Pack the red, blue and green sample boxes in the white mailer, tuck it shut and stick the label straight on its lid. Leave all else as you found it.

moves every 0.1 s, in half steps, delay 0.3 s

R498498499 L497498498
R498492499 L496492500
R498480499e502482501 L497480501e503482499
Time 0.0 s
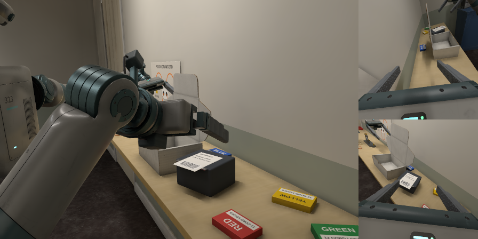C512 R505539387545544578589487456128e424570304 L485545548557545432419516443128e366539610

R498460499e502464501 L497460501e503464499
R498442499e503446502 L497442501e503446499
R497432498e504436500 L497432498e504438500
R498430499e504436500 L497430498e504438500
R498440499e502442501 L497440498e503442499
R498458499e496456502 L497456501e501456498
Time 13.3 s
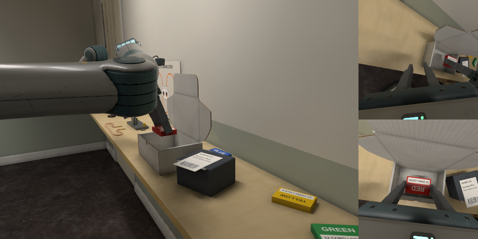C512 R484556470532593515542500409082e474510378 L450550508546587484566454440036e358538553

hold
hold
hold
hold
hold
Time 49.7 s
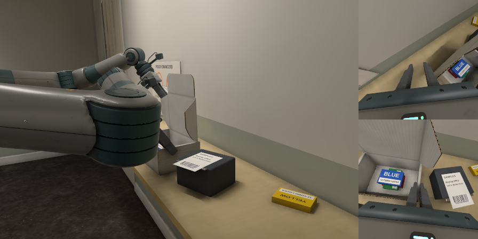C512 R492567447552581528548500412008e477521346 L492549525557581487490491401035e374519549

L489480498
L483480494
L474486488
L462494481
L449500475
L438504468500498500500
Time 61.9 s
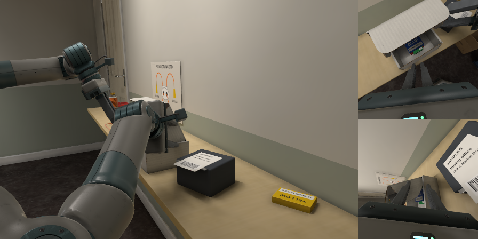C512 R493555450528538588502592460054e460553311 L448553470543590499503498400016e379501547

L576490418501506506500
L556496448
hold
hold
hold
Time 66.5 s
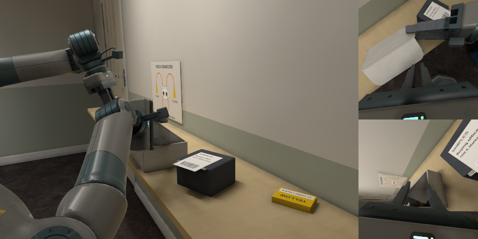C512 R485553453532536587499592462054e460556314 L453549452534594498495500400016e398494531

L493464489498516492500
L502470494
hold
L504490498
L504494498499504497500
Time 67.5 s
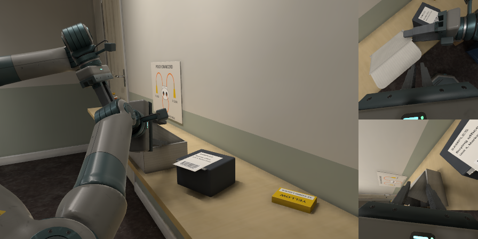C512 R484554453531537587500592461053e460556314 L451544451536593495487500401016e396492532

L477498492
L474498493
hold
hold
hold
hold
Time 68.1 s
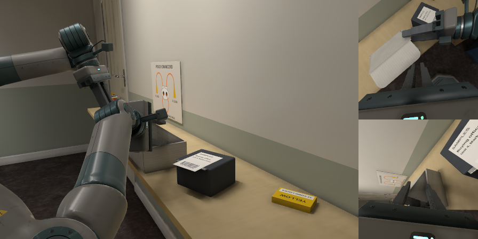C512 R484554454531537588500592461053e460556314 L449544450537593495486500401016e396492532

hold
hold
R496508502496500502500 L514500511499494502500
R498512503 L529504521501490503500
L539516525501488503500
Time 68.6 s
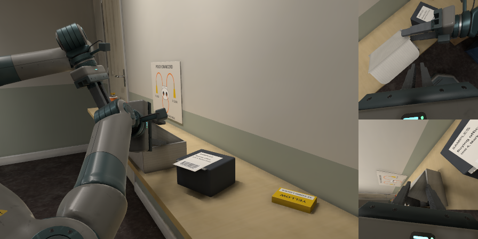C512 R484554454531537588500592461053e460556314 L448544450537593495486500401016e396491533

L537530524501492503500
R496512502 L531540518
L528546515
L526544514
L528540515
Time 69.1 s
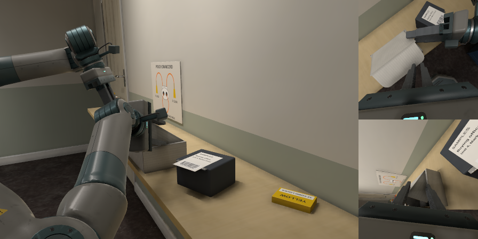C512 R484554454531538587500592460052e460556315 L453546453536593497491500400016e396493532

R496510502496498502500 L530532517
L527524517
L522518514
R496512502 L515516510
R497514501 L506520506
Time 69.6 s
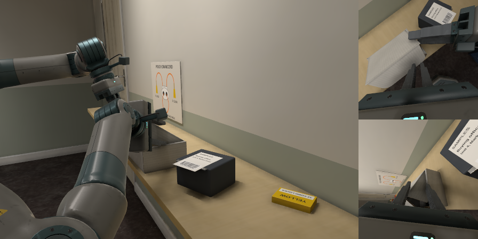C512 R484554454531538587500592460052e460556315 L459554455536593497491500400016e397499533

R496518500497500501491 L499524502
R497522498 L494528498
R498520496499500502492 L490528496
R498520496 L490526496
R499516497 L490522496
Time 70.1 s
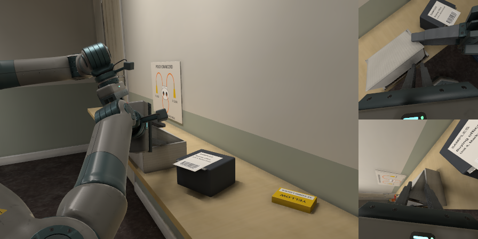C512 R483556454530538587500591460042e460555314 L461558457536593497491500400016e397502533

L492516497
R499514497
hold
hold
hold
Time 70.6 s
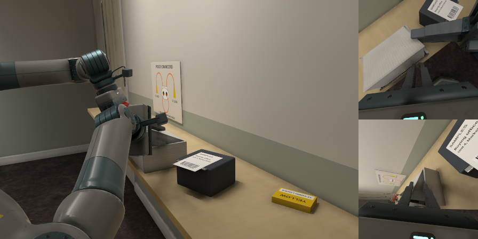C512 R483557453530537588500592461034e459557313 L460563456536593497491500400016e397505533

hold
hold
L501500498
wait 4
R500520496492502502495 L486484496
R503524492 L474466496
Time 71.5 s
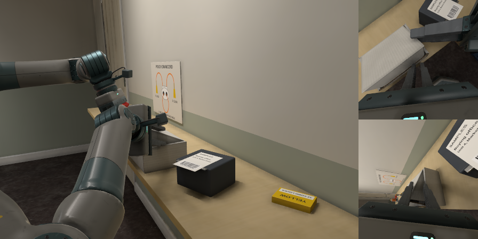C512 R483557453530537588500592461034e459557313 L460563456536593497491500400016e397505533

R503524492 L472432518501488503500
L480406547501474506500
L510406582500462507500
L537426599499458509500
L553468588499468509500
L552504564
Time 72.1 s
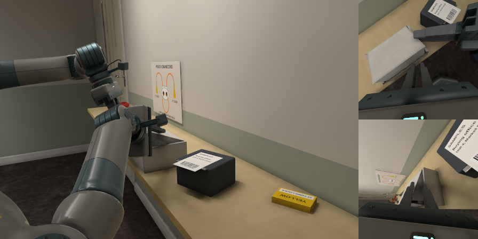C512 R483557453530538588500592460028e459557313 L457555458535594499496500400016e395500534

R500514496 L530534531
R500508493 L508550510
R495502478 L492558497501498498500
R489492458493500503503e500470462 L487560494
R489488431496494502500e492450424 L487560494
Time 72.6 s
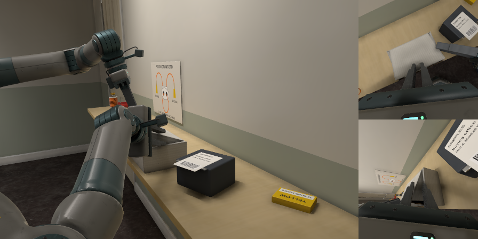C512 R483557453531537588500592461028e459557313 L464549472530595504515500401016e393496536

R493484410500486504500 L490556496
R506488404504480505500 L492540497
R518490405508476505500e473402381
R526498410508476505500e474400396 L497510498
R534500413508478505500e472418414 L506504499
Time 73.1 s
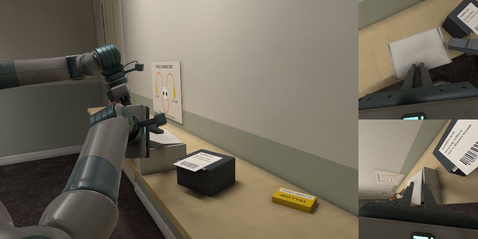C512 R482557445528540587500591459030e458552304 L463560472531595505516500401016e393503537

R537502419508482505500e468454435 L511502498
R538506422508482505500e463498453 L519500496
R539510420508480505500e462528466 L525498494
R540514411511476505500 L530498493
R543516402513472506500 L530498493
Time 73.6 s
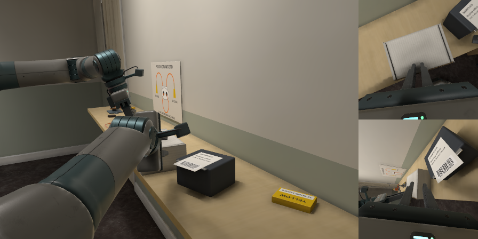C512 R487556428513536592502593463030e452536284 L463563471531595505516500401016e393504537

R547520392515468507500 L528498494
R550528395515468507500 L519494496
R548538412510472506500 L512480496
R531526447510476504500 L508460503501500498514e502472497
R513516475506484502500 L505442518
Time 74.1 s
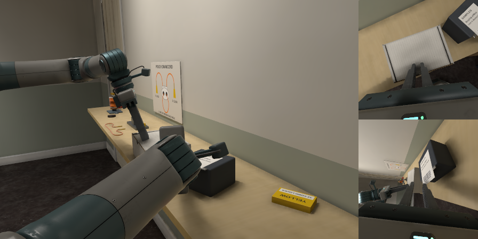C512 R495558412496529596504596471028e445543280 L469563470530595505516500401016e396504534

R504508490 L511438538500500496500
L521448563
L533462587500498496500
L541476607500498496500
L545486616502498494500
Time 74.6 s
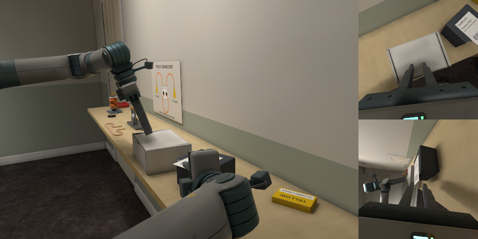C512 R502564399482523596504597477030e446548283 L471556471531595505516500401030e396500533

L543490612502498494500
L534494595502498494500
L521496563
R497498501
hold
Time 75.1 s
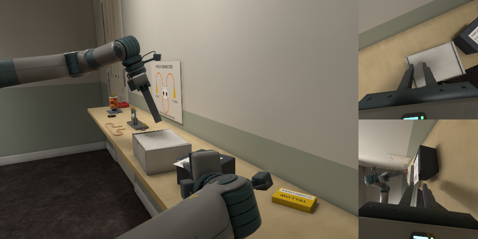C512 R502565399482523596505597477030e446548284 L479551490534594506516500401030e390499539

hold
hold
hold
hold
hold
hold
